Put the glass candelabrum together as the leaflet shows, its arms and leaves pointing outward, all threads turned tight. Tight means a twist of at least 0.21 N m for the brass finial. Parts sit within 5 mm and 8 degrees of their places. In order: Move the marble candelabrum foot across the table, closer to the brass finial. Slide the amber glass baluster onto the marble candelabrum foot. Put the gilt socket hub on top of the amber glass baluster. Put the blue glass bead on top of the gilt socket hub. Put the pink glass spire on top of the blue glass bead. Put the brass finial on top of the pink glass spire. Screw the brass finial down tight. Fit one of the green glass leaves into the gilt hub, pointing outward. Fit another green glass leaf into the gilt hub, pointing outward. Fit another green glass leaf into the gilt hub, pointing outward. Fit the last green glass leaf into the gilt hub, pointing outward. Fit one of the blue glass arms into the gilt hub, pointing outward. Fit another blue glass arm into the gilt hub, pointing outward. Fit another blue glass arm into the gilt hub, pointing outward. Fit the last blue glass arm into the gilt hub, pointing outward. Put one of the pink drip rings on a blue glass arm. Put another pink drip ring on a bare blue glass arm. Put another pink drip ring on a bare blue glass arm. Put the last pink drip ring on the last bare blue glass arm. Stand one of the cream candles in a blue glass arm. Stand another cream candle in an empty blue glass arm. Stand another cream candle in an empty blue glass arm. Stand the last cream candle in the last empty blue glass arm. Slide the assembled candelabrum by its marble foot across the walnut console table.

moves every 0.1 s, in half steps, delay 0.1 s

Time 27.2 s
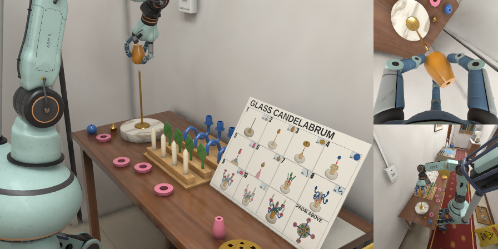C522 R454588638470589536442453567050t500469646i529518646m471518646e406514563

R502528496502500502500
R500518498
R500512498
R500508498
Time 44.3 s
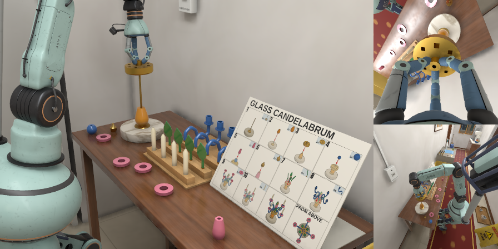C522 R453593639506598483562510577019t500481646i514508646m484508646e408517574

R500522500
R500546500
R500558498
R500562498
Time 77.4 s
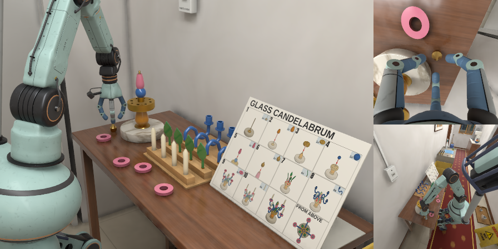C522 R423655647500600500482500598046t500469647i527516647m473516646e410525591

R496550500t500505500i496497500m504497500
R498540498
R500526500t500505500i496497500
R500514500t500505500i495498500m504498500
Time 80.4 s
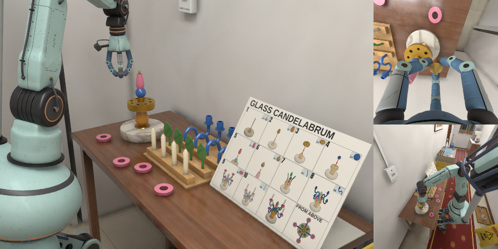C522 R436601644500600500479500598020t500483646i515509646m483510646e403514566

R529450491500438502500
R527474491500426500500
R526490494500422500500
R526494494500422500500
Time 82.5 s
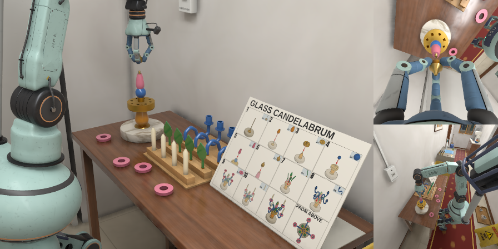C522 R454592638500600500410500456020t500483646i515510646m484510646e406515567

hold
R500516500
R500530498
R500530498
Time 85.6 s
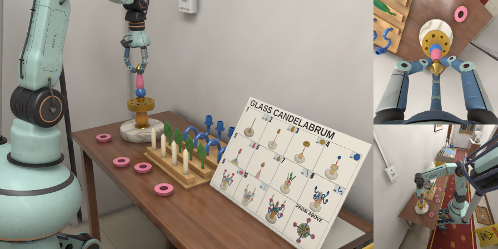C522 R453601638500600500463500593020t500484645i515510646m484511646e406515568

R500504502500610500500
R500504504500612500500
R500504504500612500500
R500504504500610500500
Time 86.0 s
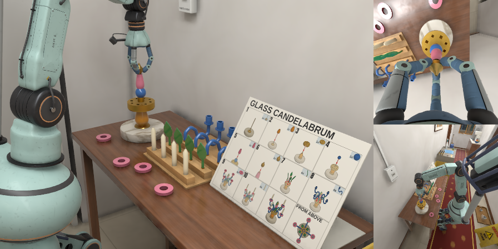C522 R453601638500600501543499590020t500484645i515510646m484511646e406515568

R502504504500610500500
R502504504498610500500
R502504504498610500500
R502504502500612498500
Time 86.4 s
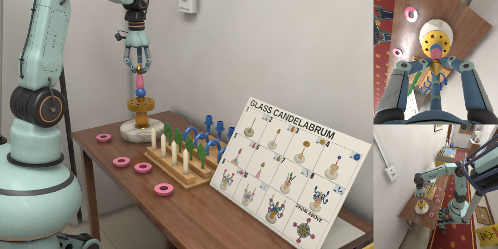C522 R453601638500600500592500540020t500484645i515510646m484510646e407515569

R502504502500610498500
R504504502500610500500
R504504502500610500500
R504504500500612500500
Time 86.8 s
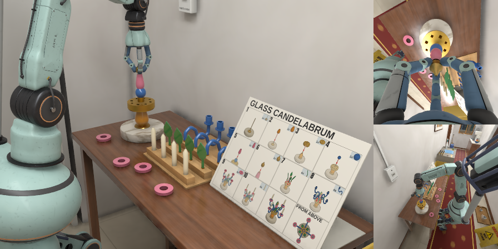C522 R453601639500600500587500450020t500484645i515510646m483510646e407515569

R504504500500610500500
R502504500498610500500
R502504500498610500500
R502504498500608498500
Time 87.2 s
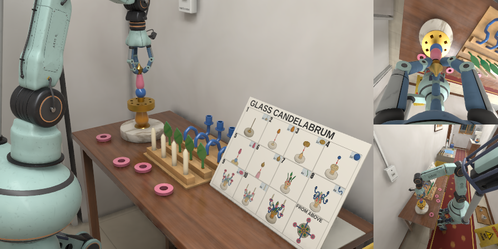C522 R453601639499600500523500403020t500484645i515510646m483511646e407515569

R502504498500598498500
R502504498500580500500
R502504500500548500500
hold
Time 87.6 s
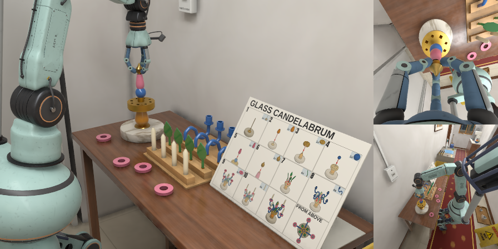C522 R454601639500600501467500406020t500484645i515511646m483511646e407515569

R500504500t499518490m527487483
Rt499518490
Rt499514493i480491489m521490488
Rt500505498i493497497m508496497
Rt500499500i501500500m499500500
Rt500497500i503501500m498501500
Rt500495500i504502500m496502500
Rt500493501i505503500m495502500
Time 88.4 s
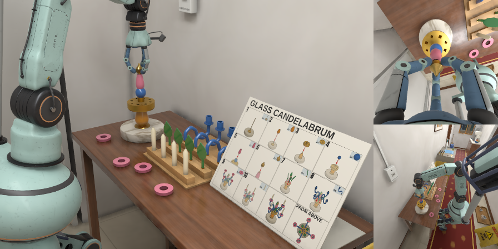C522 R454602639500600500466500406025t500482645i517512646m481512646e407515569

Rt500494501i505502500
Rt500496501m498500500
Ri502500500
R500498500
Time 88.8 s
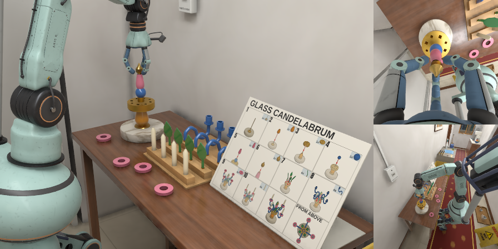C522 R454602639500600500466500406036t500475646i522514646m477513646e407515569

R500498500500496500500
R500500500500468500500
R500502500500434500500
R500502500500408500500
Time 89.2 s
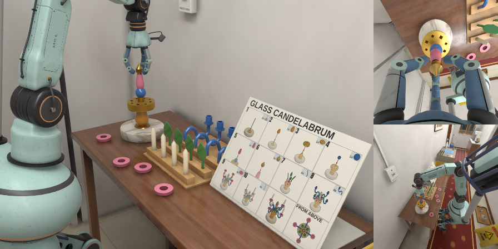C522 R454602639500600500490500401036t500475646i523513646m477513646e407515569

R500500500500392502500t500499500
R500498498500386502500
R500500498500384500500
R498500500500384500500
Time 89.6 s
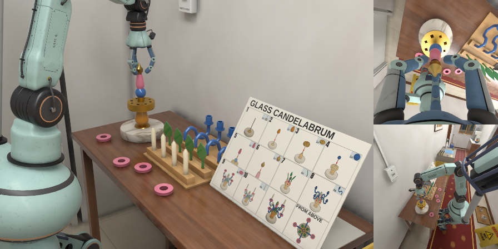C522 R454602638500600500567500426037t500474647i523513646m477513646e407515569

R498500500500386500500
R500500500500386500500
R500500500500384502500
R500498500500386502500
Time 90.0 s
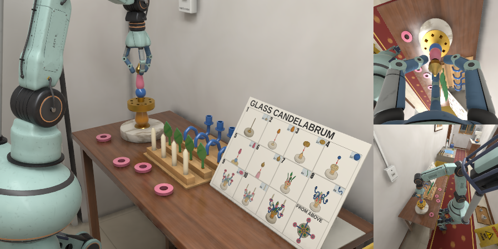C522 R453602638500600500600500503037t500474647i523513646m477513646e407515569

R500500500500384500500
R500500500500384500500
R500500500500384502500
R500500500500388502500
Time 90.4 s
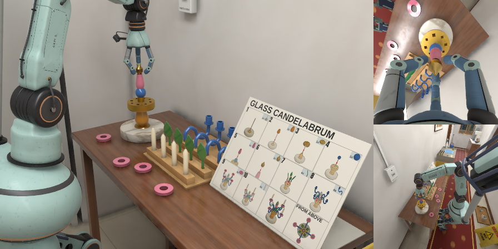C522 R453602638500600500562500578037t500474647i523513646m477513646e407515569

R500500500500386500500
R500500500500384500500
R500500500500386500500
R500500500500384500500
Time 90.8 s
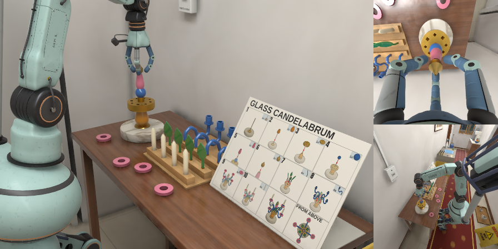C522 R453602638500600500481500598037t500474647i523513646m477513646e407515569

R500500500500384502500
R500500500500386502500
R500500500500386500500
R500500500500386500500
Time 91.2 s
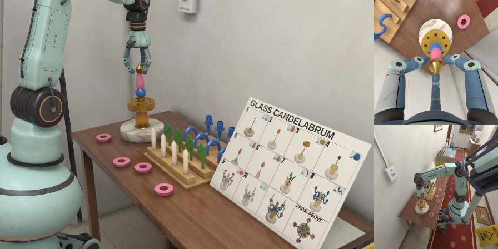C522 R453602638500600500419500558037t500474647i523513646m477513646e407515569

R500500500500384500500
R500500500500386500500
R500500500500388502500t500505500i497498500m504498500
R500498500500398502500
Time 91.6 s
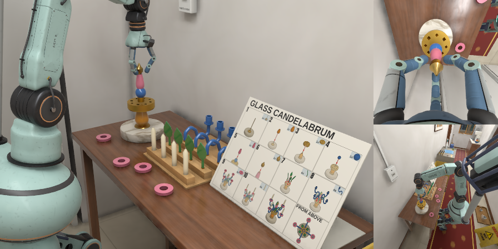C522 R453602638500600500406500466036t500475647i522513646m477513646e407515569

R500500500500418500500t500505500i497498500m504498500
R500500500502452500500t500505500i496498500m504498500
R500500498502484500500t500505500i496498500m504498500
R500500498500498500500t500505500i496498500m504498500
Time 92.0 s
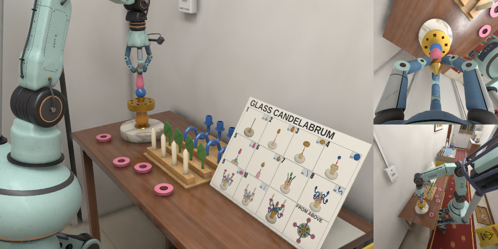C522 R453602638500600501426500433025t500481647i518511646m482510647e407515569

Rt500500499i496498500m500500499
Rt500505498i496498498m505497498
Rt500513494i486492492m515491492
Rt500517492i482489489m521489489
hold
R500500500500518500500m519490490
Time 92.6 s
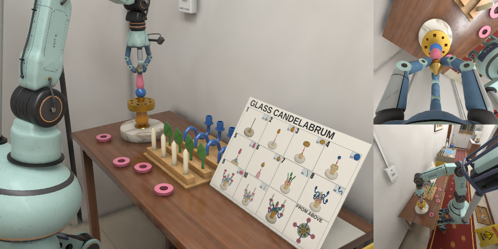C522 R453602638500600500426500433021t500482646i516509646m483509646e407515569

R500500498500550500500t500518491i480488488m521489488
R500500498500580500500t500516492i481489489m519489489
R500500500500602500500
R500500500500612500500t500518491i478488487m522488487
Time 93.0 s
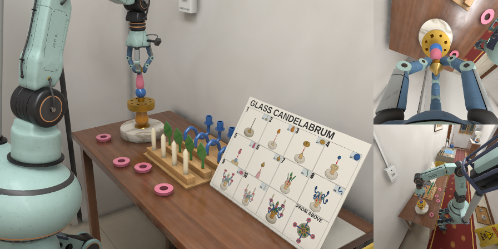C522 R453602638500600501404500471021t500482646i516509646m484509646e407515569

R498500500498616500500t500520489i476486484m524486484
R498500500498614500500t500521488i475486483m525486483
R498500500500614498500m525486484
R498500500500616498500
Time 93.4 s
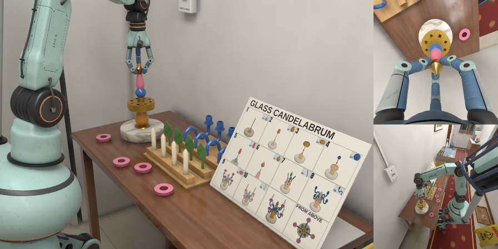C522 R454602638500600500415500553020t500483646i516509646m484509646e407515569

R498500500500616500500
R500498502500614500500
R500498502500614500500
R498500502500616500500
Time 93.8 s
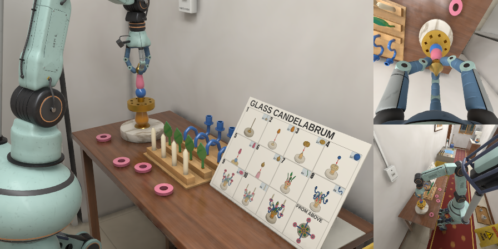C522 R453602638500600500486500599020t500483646i516509646m484508646e407515569

R500500502500614500500
R500498502500616498500
R500500502500618498500
R500500504500616500500
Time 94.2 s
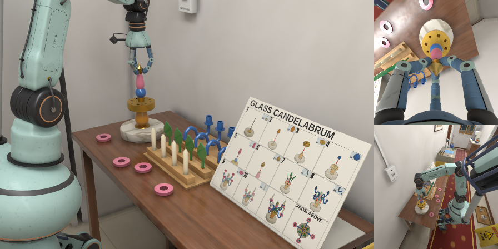C522 R453602638500600500566500575020t500483646i516509646m484508646e407515569

R502498504500614500500
R502498502500614498500
R502500502500616498500
R502500502500616498500
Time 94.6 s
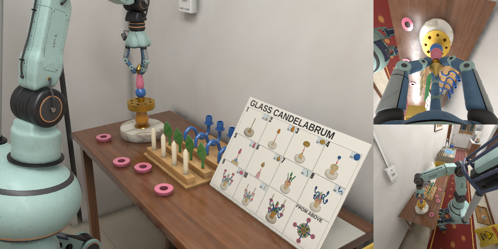C522 R453602638500600500600500498020t500483646i516509645m484508646e407515569

R502498502500616500500
R502498502500616500500
R502500500500614498500
R502500500500614498500
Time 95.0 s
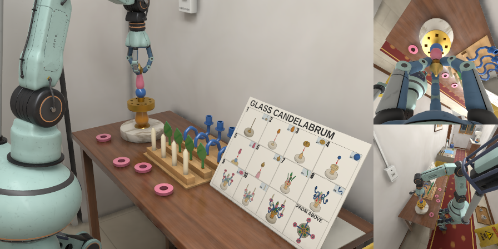C522 R453602638499600500571500429020t500483646i516509645m484508646e407515569

R502498500500614498500
R502500500500606500500
R502500498500592500500
R502498498500566500500
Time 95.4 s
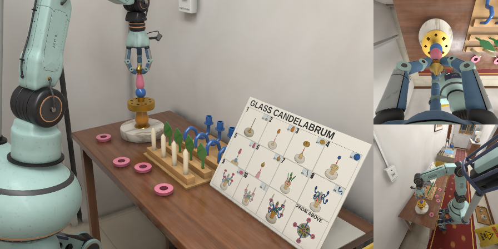C522 R453602639499600500487500401020t500483646i516509645m484508646e407515569

R502500498500532500500
hold
Rt500521489i476485484m526488484
hold
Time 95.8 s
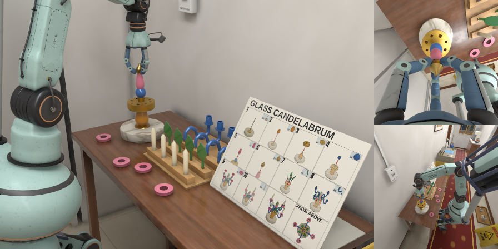C522 R453602639499600500465500406021t500482646i516510646m483509646e407515569

R500498500t500511495i487492493m514493493
Rt500499500i499500500m500499500
Rt500498500i502501500m498501500
Rt500496500i503502500m497502500
Rt500494500i505503500m496503500
Rt500494500i505503500m495504500
Rt500496500i503501500m497502500
